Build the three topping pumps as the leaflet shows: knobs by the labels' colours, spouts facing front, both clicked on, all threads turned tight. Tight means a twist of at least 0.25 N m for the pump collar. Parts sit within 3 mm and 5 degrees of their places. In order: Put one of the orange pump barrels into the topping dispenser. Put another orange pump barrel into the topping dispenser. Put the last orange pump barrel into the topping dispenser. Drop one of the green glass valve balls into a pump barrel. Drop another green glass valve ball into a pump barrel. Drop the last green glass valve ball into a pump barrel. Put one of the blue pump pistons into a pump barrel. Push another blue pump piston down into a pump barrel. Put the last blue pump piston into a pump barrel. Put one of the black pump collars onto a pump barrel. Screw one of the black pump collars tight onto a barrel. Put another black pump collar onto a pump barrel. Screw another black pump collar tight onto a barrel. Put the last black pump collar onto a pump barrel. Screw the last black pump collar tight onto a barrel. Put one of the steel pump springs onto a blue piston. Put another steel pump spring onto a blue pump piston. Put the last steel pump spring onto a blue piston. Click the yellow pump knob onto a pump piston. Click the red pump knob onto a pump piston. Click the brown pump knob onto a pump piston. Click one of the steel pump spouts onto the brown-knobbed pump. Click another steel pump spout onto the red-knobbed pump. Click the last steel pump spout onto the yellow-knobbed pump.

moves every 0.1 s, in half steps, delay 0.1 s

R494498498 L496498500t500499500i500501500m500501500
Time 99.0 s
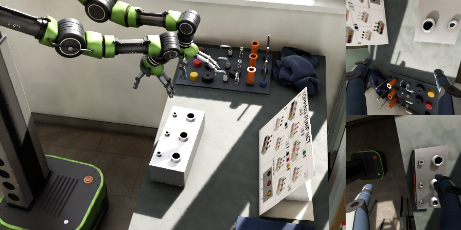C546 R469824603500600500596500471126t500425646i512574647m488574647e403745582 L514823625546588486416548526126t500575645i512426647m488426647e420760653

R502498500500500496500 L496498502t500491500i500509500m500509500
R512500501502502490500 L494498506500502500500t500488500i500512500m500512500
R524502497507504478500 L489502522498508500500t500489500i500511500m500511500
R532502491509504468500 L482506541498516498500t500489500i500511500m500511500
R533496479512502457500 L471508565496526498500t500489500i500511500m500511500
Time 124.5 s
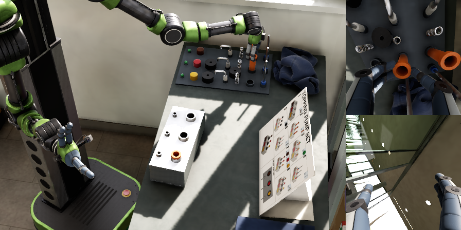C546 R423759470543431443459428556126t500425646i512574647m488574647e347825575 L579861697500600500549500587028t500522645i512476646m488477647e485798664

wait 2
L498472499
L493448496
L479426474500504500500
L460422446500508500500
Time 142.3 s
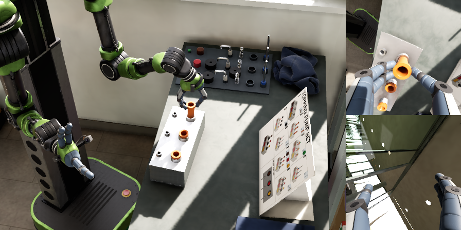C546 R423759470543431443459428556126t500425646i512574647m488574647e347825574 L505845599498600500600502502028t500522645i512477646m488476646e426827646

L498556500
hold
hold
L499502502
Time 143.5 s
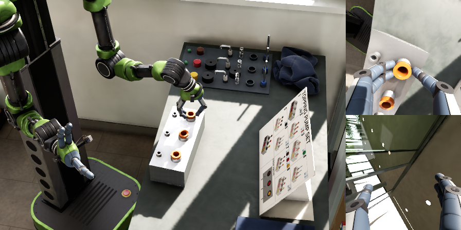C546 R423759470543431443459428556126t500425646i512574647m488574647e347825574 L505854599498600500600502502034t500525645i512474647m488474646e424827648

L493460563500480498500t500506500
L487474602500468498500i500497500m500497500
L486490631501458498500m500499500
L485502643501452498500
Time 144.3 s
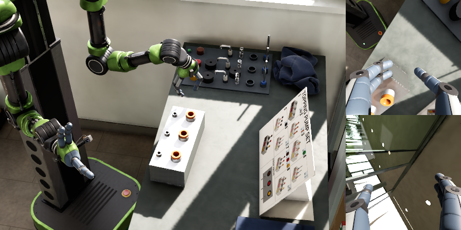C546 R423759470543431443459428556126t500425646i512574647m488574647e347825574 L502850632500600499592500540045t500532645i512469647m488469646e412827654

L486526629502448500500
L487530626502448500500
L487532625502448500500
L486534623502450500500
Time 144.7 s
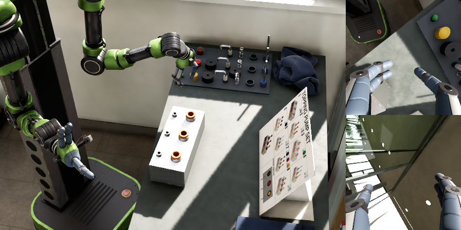C546 R423759470543431443459428556126t500425646i512574647m488574647e347825574 L500855652500600499576500565045t500532645i512469647m488469646e406826653

L486538623502450501500
L486542623502450501500
L487546626502448500500
L487548625502450500500
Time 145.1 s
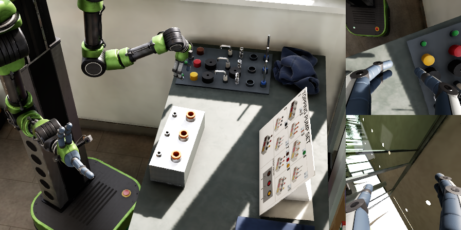C546 R423759470543431443459428556126t500425646i512574647m488574647e347825574 L499861671500600499556501583045t500532645i512469647m488469646e405826650

L488550606502458500500
L490550580502468500500
L495536547
L495520524
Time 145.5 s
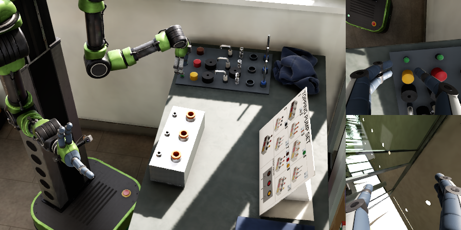C546 R423759470543431443459428556126t500425646i512574647m488574647e347825574 L497869687500600499536501593045t500532645i512469647m488469646e409826648

hold
hold
hold
hold
L500518500t500496500i500505500m500505500
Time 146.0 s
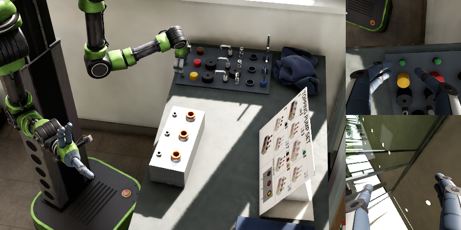C546 R423759470543431443459428556126t500425646i512574647m488574647e347825574 L497871689500600500533500594045t500532645i512469647m488469646e409826648

L500536502
L499550502t500496500i500505500m500505500
L499552502t500496500i500505500m500505500
L498538500t500496500i500505500m500505500
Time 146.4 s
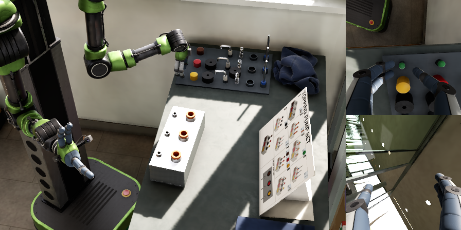C546 R423759470543431443459428556126t500425646i512574647m488574647e347825574 L497876689500600500534500594036t500528645i512474647m488474646e409826648

Lt500496500i500505500m500505500
Lt500496500i500505500m500505500
Lt500496500i500505500m500505500
Lt500496500i500505500m500505500
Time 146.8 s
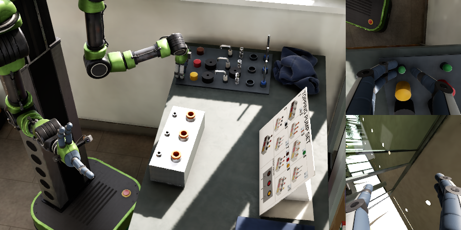C546 R423759470543431443459428556126t500425646i512574647m488574647e347825574 L497880689500600500533500594025t500523645i512480647m488480646e409826648

Lt500496500i500505500m500505500
Lt500496500i500505500m500505500
Lt500496500i500505500m500505500
Lt500496500i500505500m500505500
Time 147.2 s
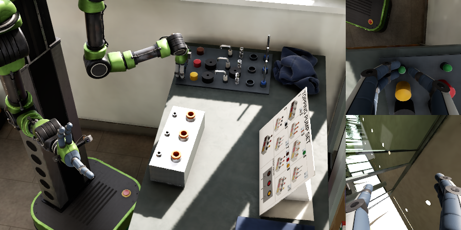C546 R423759470543431443459428556126t500425646i512574647m488574647e347825574 L497880689500600500534500594015t500518645i512486647m488486647e409826648

Lt500496500i500505500m500505500
Lt500496500i500501500m500505500
Lt500501500i500501500m500501500
Lt500497498i500504498m500503498
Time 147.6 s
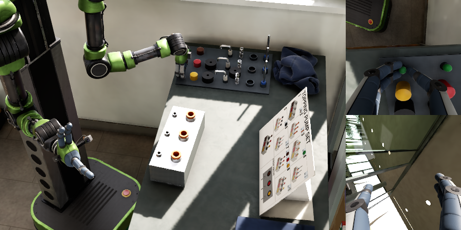C546 R423759470543431443459428556126t500425646i512574647m488574647e347825574 L497880689500600500534500594008t500514645i512489647m488489647e409826648

Lt500494497i500507497m500505497
Li500505498
hold
L498494500i500505498
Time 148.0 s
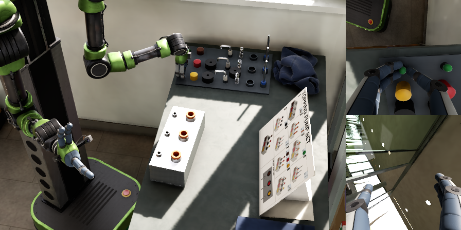C546 R423759470543431443459428556126t500425646i512574647m488574647e347825574 L497880689500600500534500594006t500514644i512490646m488490646e409826648

L500472498m500505498
L498446490500502500500
L498418466500510500500m500505498
L495402437500518500500t500494498
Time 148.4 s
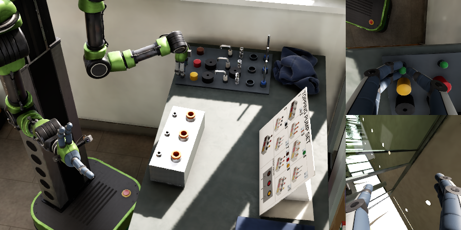C546 R423759470543431443459428556126t500425646i512574647m488574647e347825574 L497875689500600500534500594006t500514644i512490646m488490646e409826648

L494404407500530500500i500506498
L493416384498538500500t500493498m500506498
L493432368498544500500i500507498
L491446360498548500500
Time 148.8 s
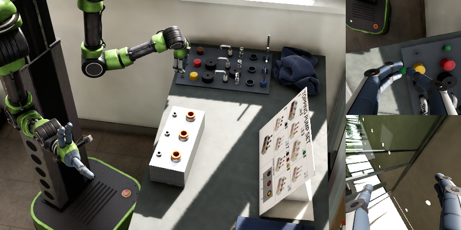C546 R423759470543431443459428556126t500425646i512574647m488574647e347825574 L497860674500600501549499587006t500513644i512490646m488490646e405826649

L491458358498550500500t500493497i500507497m500507497
L491466358498552500500
L493472358498554500500
L493476358498554500500
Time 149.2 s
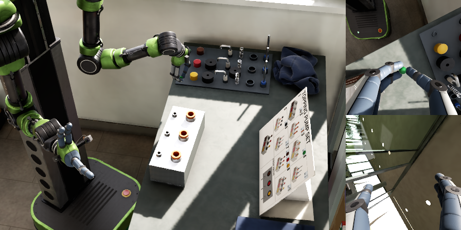C546 R423759470543431443459428556126t500425646i512574647m488574647e347825574 L495853652500600501570499571005t500513644i512491646m488491646e402826653

L492478356498554500500
L492478354498552500500
L493480351498552500500
L493482350498552500500
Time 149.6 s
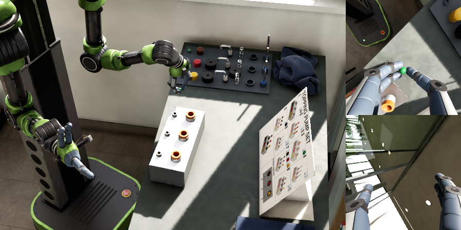C546 R423759470543431443459428556126t500425646i512574647m488574647e347825574 L494850629500600501588499548005t500513644i512491646m488491646e406826657

L492484348498550500500
L492488346498546500500
L492490346498544500500
L492492346498542500500
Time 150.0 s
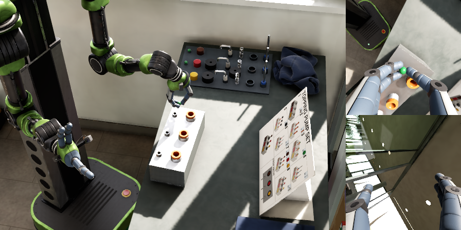C546 R423759470543431442459428556126t500425646i512574647m488574647e347825574 L493848605500600501597499523005t500513644i512491646m488491646e416827654

L492494346498538500500
L492496346498536500500
L492498346498532500500
L492498346498530500500
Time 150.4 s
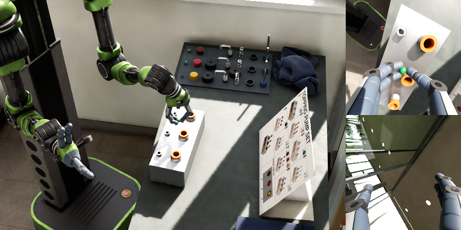C546 R423759470543431442459428556126t500425646i512574647m488574647e347825574 L492847580500600501600500502005t500513644i512491646m488491646e425827644

L490500348498528500500
L492502354498526500500
L493510376498520500500
L494518407498516500500
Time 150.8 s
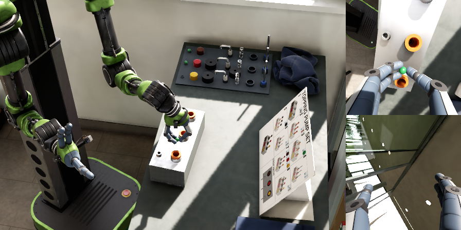C546 R423759470543431442459428556126t500425646i512574647m488574647e347825574 L491847556500600501599500487005t500513644i512491646m488491646e432824629

L495518444
hold
hold
hold
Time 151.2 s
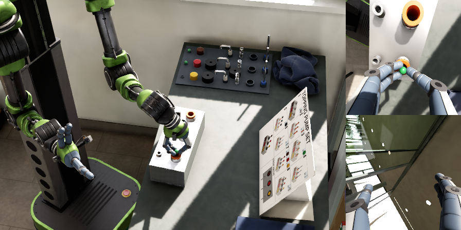C546 R423759470543431442459428556126t500425646i512574647m488574647e347825575 L490850546500600500598500481005t500513644i512491646m488491646e434821622

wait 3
L499498502
L497498503
hold
hold
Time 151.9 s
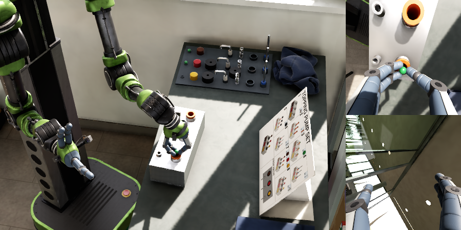C546 R423759470543431442459428556126t500425646i512574647m488574647e347825574 L490850546500600500598500481005t500513644i512491646m488491646e434821622

hold
Lt500494498i500505498m500504498
Lt500498499i500502499m500502499
Lt500501500i500499500m500499500
Lt500502500i500498500m500498500
Lt500503500i500497500m500497500
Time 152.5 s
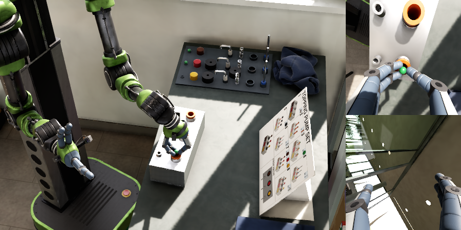C546 R423759470543431442459428556126t500425646i512574647m488574647e347825574 L490850546500600500598500481007t500514644i512490646m488490646e434821622

Lt500504500i500496500m500496500
Lt500509500i500488500m500489500
Lt500506500i500490500
Lt500504501
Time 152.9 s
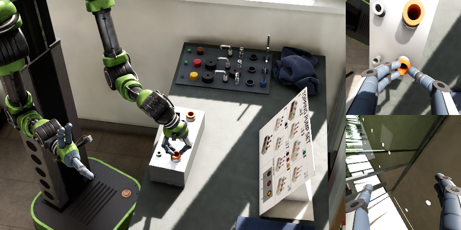C546 R423759470543431442459428556126t500425646i512574647m488574647e347825574 L490850546500600500598500481017t500519645i512484646m488485646e434821622

hold
hold
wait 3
L499496502
L499482515500498500500
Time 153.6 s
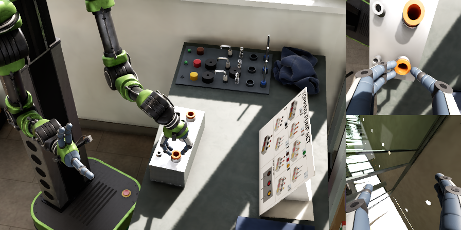C546 R423759470543431442459428556126t500425646i512574647m488574647e347825574 L490850546500600500598500481029t500523646i512477646m488477646e434821622

L500468533500496500500
L502468569500490500500
L504478604500484500500
L506490630500478500500
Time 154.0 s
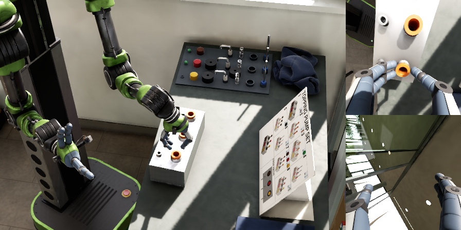C546 R423759470543431442459428556126t500425646i512574647m488574647e347825574 L490846552500600500599500484029t500523646i512477646m488477646e434822624

L508498644500476500500
L508504646500472500500
L509506648502470500500
L508506646502468500500
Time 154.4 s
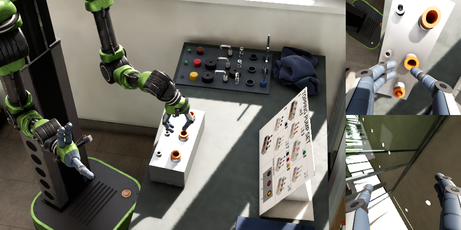C546 R423759470543431443459428556126t500425646i512574647m488574647e347825575 L492846575500600499600500498029t500523646i512477646m488477646e429825637

L508506646502466500500
L506506647502464500500
L506508647502462500500
L506510647502458500500
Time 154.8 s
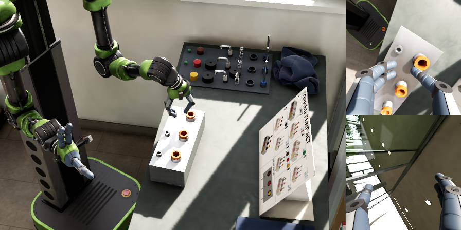C546 R423759470543431443459428556126t500425646i512574647m488574647e347825574 L493847598500600500599500517029t500523646i512477646m488477646e421827649

L508512646500456500500
L508514646500454500500
L508516644502452500500
L505518643502452500500
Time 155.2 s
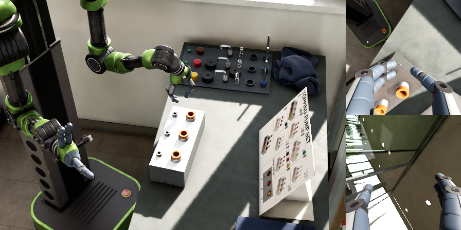C546 R423759470543431443459428556126t500425646i512574647m488574647e347825574 L495849621500600499592501540029t500523646i512477646m488477646e412827655

L505520641502450500500
L507522640502450500500
L508522638502450500500
L506526638502450500500
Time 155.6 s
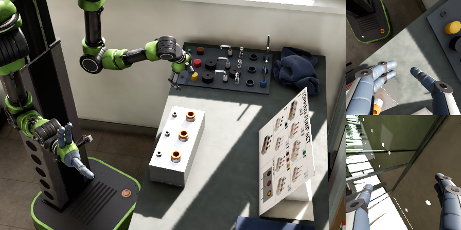C546 R423759470543431443459428556126t500425646i512574647m488574647e347825574 L497852643500600499578501563029t500523646i512477646m488477646e406826655

L507528640502450500500
L507530642502450500500
L510530644502452500500
L510532644502454500500
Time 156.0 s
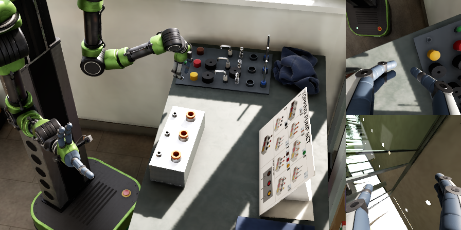C546 R423759470543431443459428556126t500425646i512574647m488574647e347825574 L498857668500600499555501584029t500523646i512477646m488477646e406826650

L510532644502456500500
L508532644502458500500
L508532644502460500500
L507534642502462500500
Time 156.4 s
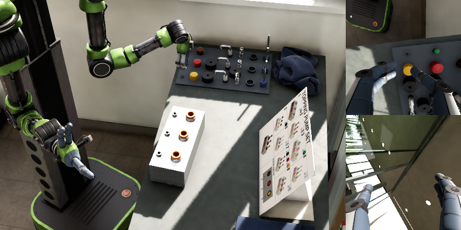C546 R423759470543431443459428556126t500425646i512574647m488574647e347825574 L500862688500600499536501593029t500523646i512477646m488477646e412827649

L508534638502464500500
L507538616502472500500
L506538587502480500500
L504528550
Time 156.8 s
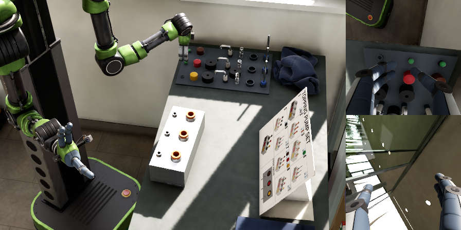C546 R423759470543431443459428556126t500425646i512574647m488574647e347825574 L501868708500600499518501598029t500523646i512477646m488477646e421827652

hold
L500504510
hold
hold
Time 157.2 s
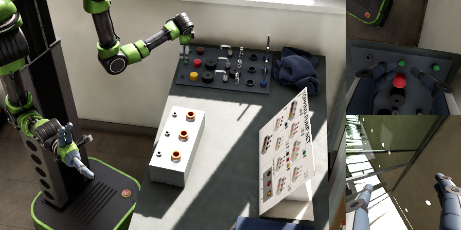C546 R423759470543431443459428556126t500425646i512574647m488574647e347825574 L501871713500600499515501599029t500523646i512477646m488477646e424827654

hold
L500518498t500496500i500504500m500503501
L500534498t500495500i500505500m500504501
L498550499t500495500m500504500
L498550499t500495500i500505500m500506500
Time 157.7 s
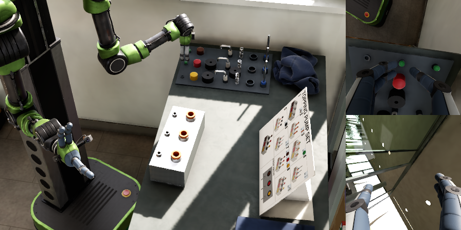C546 R423759470543431443459428556126t500425646i512574647m488574647e347825574 L502873713500600499515500599024t500521646i512480646m488479647e424827654

L498538499t500495500i500505500m500506500
Lt500495500i500505500m500505500
Lt500495500i500505500m500506500
Lt500495500i500505500m500506500
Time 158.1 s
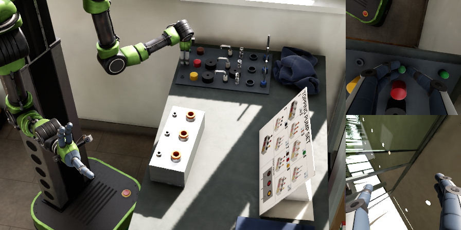C546 R423759470543431443459428556126t500425646i512574647m488574647e347825574 L502880713500600499515501599012t500515646i512486647m488485647e424827653

Lt500499500i500505500m500506500
Lt500497499i500502499m500502499
Lt500493497i500504498m500504497
Lt500489495i500506497m500507496
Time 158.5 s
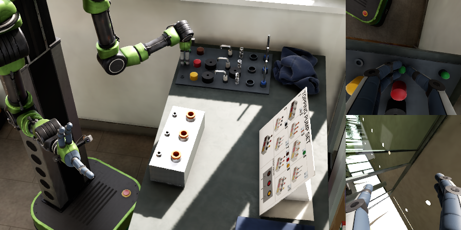C546 R423759470543431443459428556126t500425646i512574647m488574647e347825574 L502880713500600499515500599007t500513646i512488647m488489648e424827653

hold
Li500507497m500508497
L498496499
L498478490500502500500
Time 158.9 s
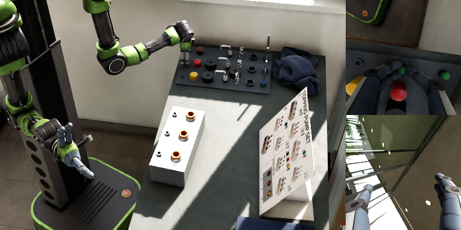C546 R423759470543431443459428556126t500425646i512574647m488574647e347825574 L502880713500600499515500599005t500511645i512489646m488489646e424827653

L498458476500506500500
L499446443500514500500
L497442408500522500500
L494444380500528500500
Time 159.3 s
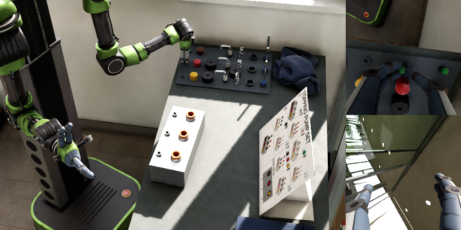C546 R423759470543431443459428556126t500425646i512574647m488574647e347825574 L502875709500600500518500598005t500511645i512489646m488489646e422827653

L495446368500534500500
L494450364500538500500
L494454364498540500500
L494456362498542500500
